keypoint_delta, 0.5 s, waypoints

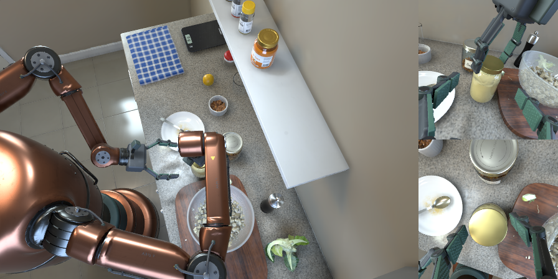R -28 1014 315, 8 99 13, 77 2 -63, 90. L -126 1010 308, 91 41 6, 7 0 -100, 114. Camera 1156, 1 93 36, 100 -1 0

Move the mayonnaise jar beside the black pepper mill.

R480512454524462571551461611 L500500500501500500500500500
